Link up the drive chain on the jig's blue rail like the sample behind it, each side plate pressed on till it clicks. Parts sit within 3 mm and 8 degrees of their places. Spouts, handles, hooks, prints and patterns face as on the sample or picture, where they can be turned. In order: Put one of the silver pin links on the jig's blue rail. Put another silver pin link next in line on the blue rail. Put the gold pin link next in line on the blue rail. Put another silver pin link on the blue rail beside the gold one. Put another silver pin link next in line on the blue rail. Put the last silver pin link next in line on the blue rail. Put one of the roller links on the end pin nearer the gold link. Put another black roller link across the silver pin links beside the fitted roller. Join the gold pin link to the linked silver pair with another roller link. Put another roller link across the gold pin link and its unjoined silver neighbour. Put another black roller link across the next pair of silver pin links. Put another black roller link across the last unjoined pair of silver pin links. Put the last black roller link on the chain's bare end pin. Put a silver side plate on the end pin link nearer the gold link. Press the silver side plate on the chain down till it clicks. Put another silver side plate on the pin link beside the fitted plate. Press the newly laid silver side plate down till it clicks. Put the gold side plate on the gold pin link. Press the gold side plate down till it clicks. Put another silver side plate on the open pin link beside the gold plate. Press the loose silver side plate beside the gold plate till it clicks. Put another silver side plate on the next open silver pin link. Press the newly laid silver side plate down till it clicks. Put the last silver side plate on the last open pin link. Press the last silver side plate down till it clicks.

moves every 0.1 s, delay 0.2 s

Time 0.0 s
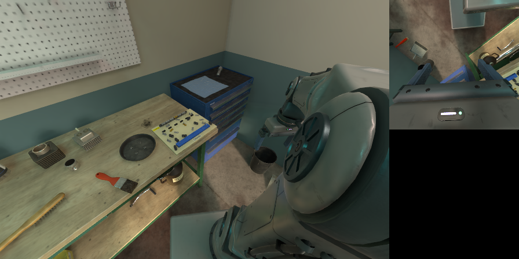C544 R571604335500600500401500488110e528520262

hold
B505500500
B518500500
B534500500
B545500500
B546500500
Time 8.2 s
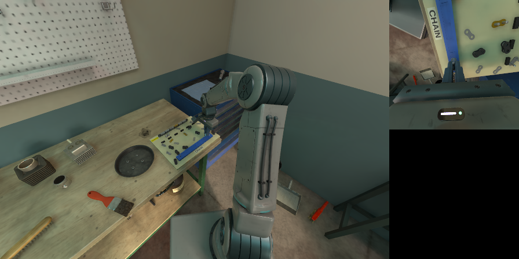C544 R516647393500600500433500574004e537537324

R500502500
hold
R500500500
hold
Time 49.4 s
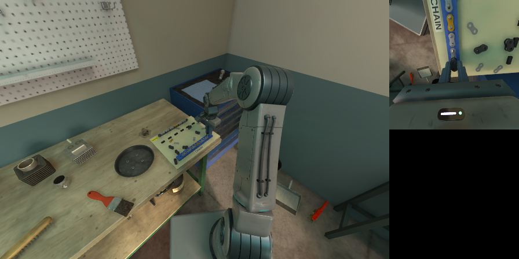C544 R519648395500600500431500573014e537538325

R501507500
R501509500
R500512500e504504506
R501510500
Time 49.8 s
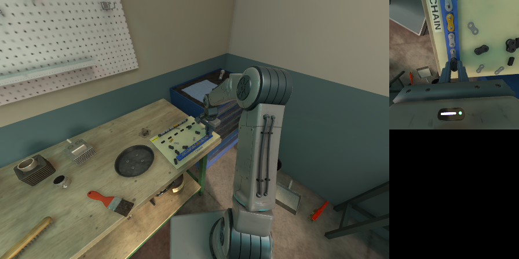C544 R519650396500600500431500573014e537539327

hold
hold
R501501500500500500510
R501501500500500500507
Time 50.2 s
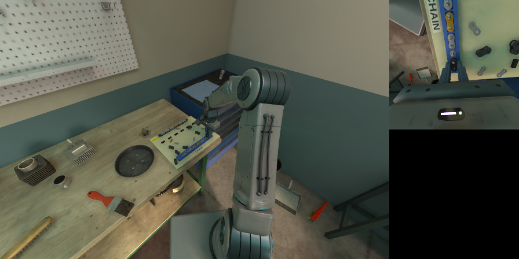C544 R519653396500600500431500573014e538540328

R500501500
hold
R499496500
R500490500
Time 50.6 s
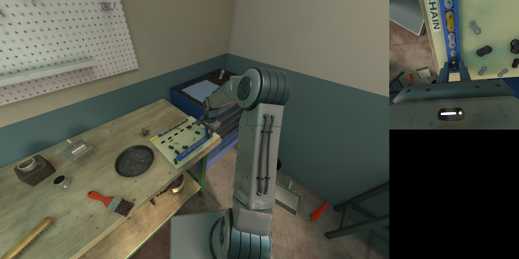C544 R519653395500600500431500573021e538541328

R498487500500503500500
R495488502500510500500
R491491505500520500500
R486495508500530500500
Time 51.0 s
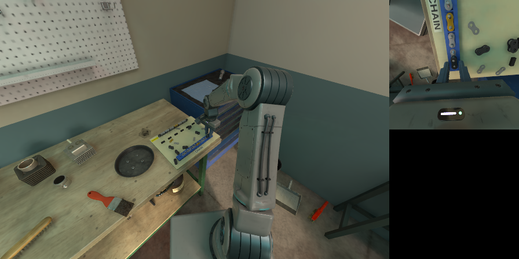C544 R519650396500600500434500575021e536539326

R483498510500537500500
R481501511500541500500
R481502510500541501500
R481504509500539501500
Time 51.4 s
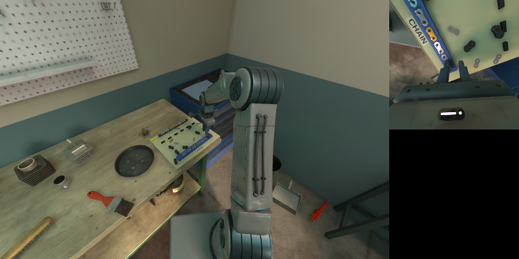C544 R513648399500600500474500597021e529540328

R484505509500534500500
R487505507500528500500e488507506
R491504505500520500500e493505504
R495502503500512500500
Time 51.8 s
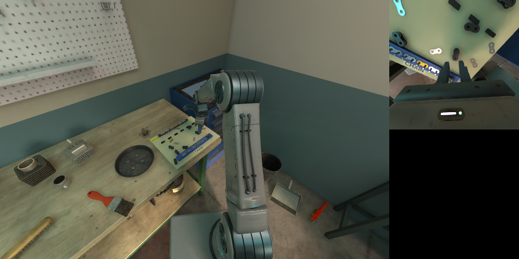C544 R505649403500600500527500596021e522543331

R497501502500506500500
hold
hold
hold
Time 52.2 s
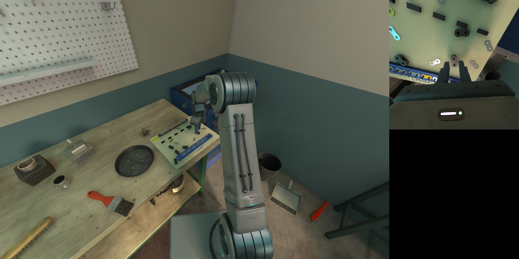C544 R503650404500600500543500590021e520544332

hold
R500509500
R500516500
R500515500
R500507500500500500479
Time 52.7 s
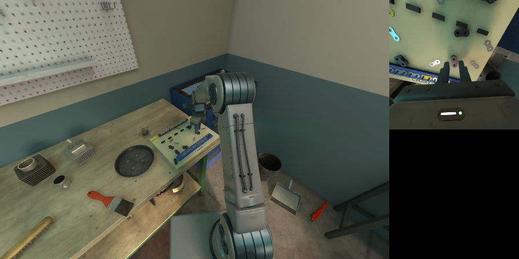C544 R503653404500600500542500591021e520545333

R500502500
hold
hold
R500499500
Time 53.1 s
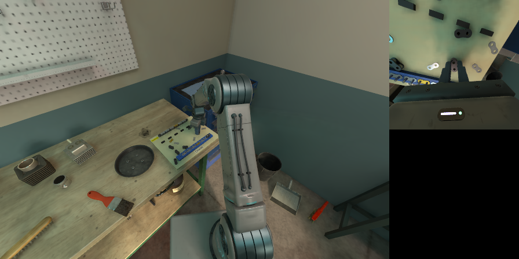C544 R503656404500600500542500591014e520546334

R500488500
R501477499501499500500
R502477497501493500500
R504486493500485500500
R507493490499475500500
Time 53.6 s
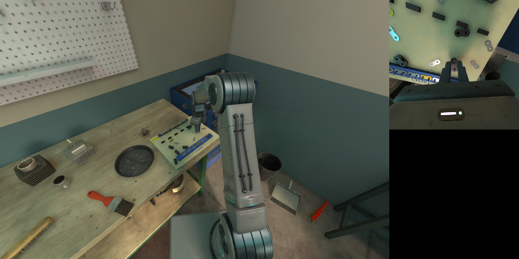C544 R503649404500600501539499592014e521543331

R510496485499467500500
R512498482500461500500
R512500482500459500500e519491490
R511501483500460500500e519493491
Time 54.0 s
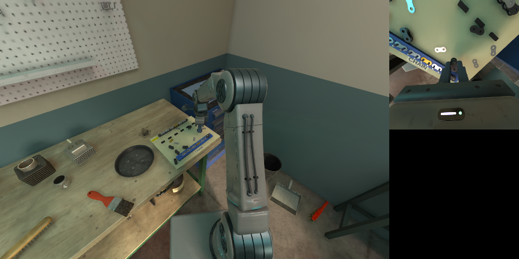C544 R507647398500600500494500600014e526539326

R510502484500463499500e516494492
R508502487500469500500e512495493
R507502490500476500500e509497495
R505502493500484500500
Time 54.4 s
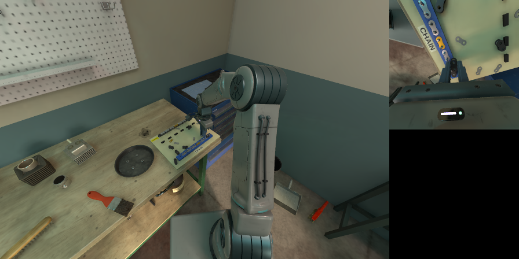C544 R511647391500600500444500583014e533537323

R502501496500491500500
hold
hold
R501502500500500500500
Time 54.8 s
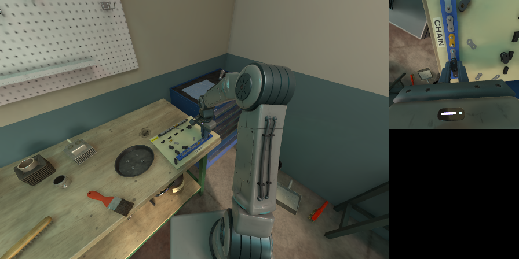C544 R512648389500600500431500573014e534536322

R501504500
R500506500
R500507500
R500510500
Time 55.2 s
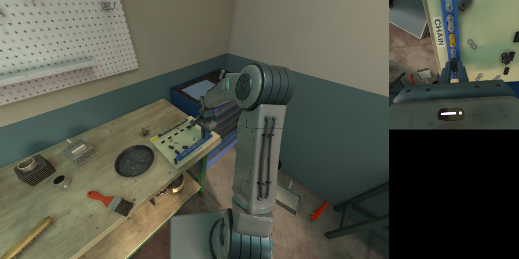C544 R512649390500600500431500573014e534536323

R500512500
R500508500
hold
hold
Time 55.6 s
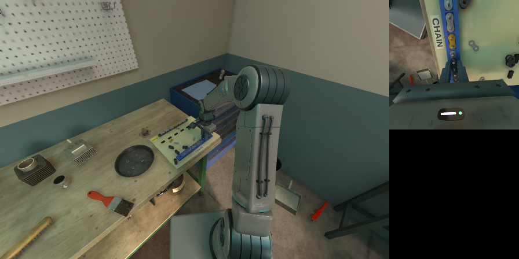C544 R513653390500600500431500573014e534538325

R500502500500500500510
R500502500500500500507
hold
hold
R500495500
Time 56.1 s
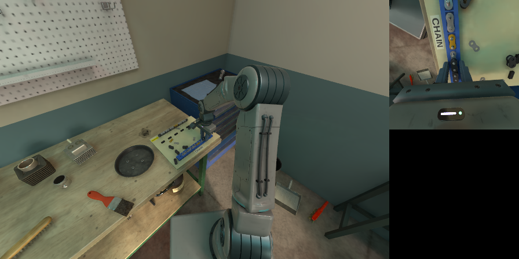C544 R513653389500600500431500573021e534538325

R500489500
R497486504500498500500
R491487511500496500500
R483491521500493500500
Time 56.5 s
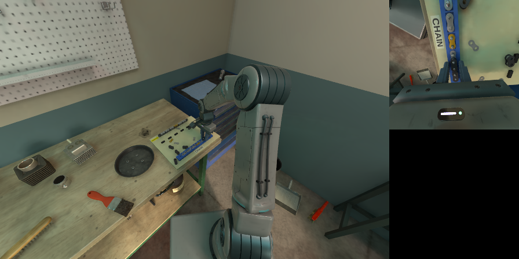C544 R512650390500600500431500573021e534537323

R475494531500490500500
R469498536500488500500
R468503538500487500500
R471506536500488500500
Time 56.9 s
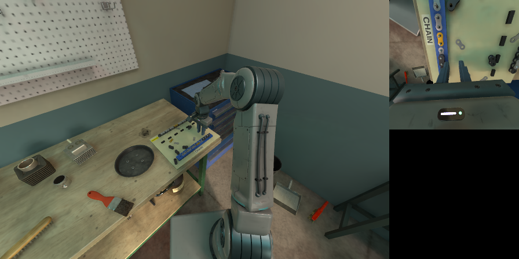C544 R504647400500600500423500564021e531543331

R475507531500490500500
R482507522501493500500
R489505513501495500500
R495502506
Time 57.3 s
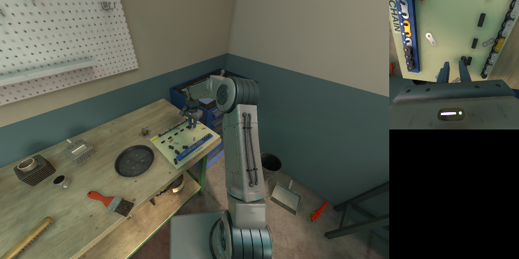C544 R493649414500600499414501551021e525554342

R498500503
R500500501
hold
hold
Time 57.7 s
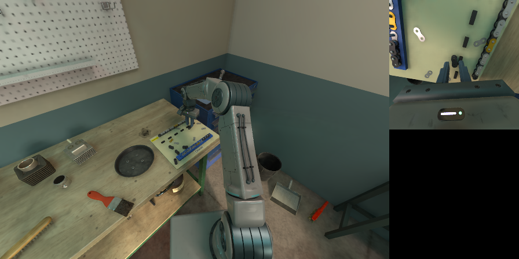C544 R490650417500600500412500548021e524556343

hold
R500506500
R500512500
R500511500e503505504
R500506500
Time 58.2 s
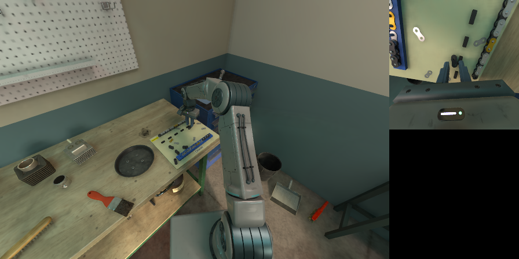C544 R491652417500600500412500548021e524557344

hold
hold
R500500499500500500479
hold
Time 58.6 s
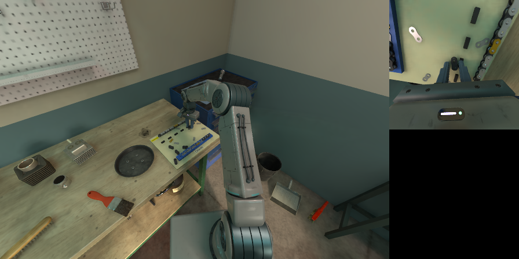C544 R491654417500600500412500548021e525557345

R500500500
hold
R500498500
R500487500
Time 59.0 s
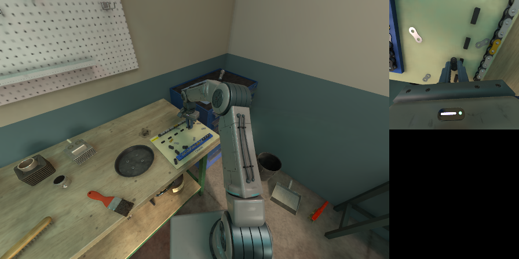C544 R491655417500600500412500548014e525557345

R501476498
R504477490500502500500
R509484481500505500500
R515491469500509500500
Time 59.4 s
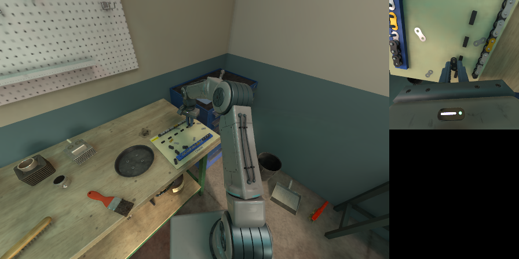C544 R491647415500600500413500549014e525553341

R520494459500512500500
R523498453500513500500
R523501454499512500500
R520504460499511500500
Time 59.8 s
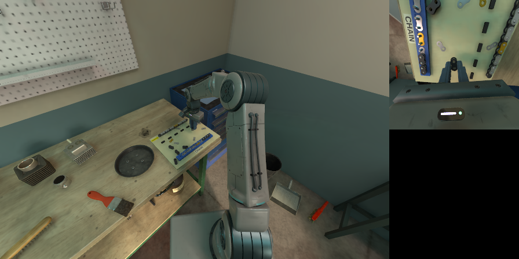C544 R499645399500600501421499562014e529541329

R515505467499509500500
R510504478499506500500
R506502488500503500500
R503501495
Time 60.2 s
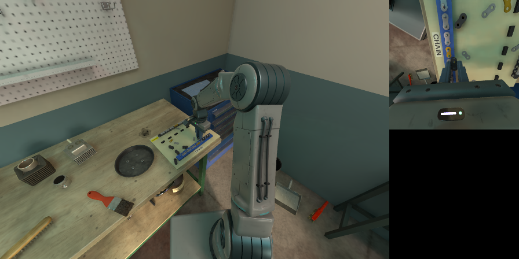C544 R505646385500600500430500572014e531534319

hold
hold
hold
R500501500
R500503500
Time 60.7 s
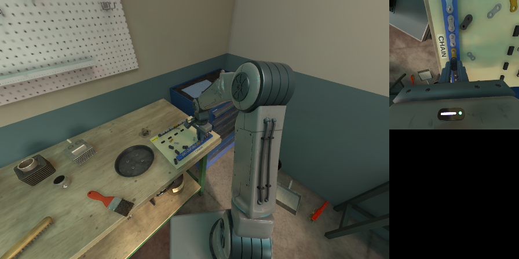C544 R506646384500600500431500572014e531533318

R500505500e503503505
R500507500
R500510500
R500512500
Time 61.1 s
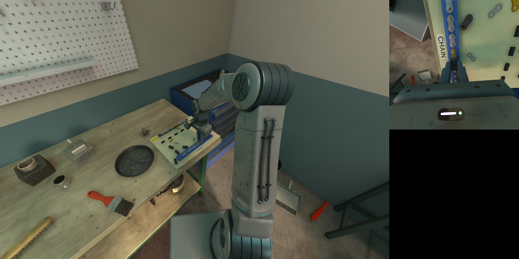C544 R506649384500600500431500572014e532534319

R500508500
R500503500500501500500
hold
hold
